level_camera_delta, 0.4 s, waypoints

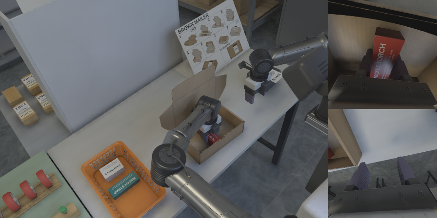R 281 821 818, 0 100 0, 80 0 60, 62. L 79 938 721, 0 100 0, 81 0 59, 40. Base. Camera 1743, -9 72 69, 99 12 0

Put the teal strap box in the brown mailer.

R500500500500500500500 L500496500500500500515
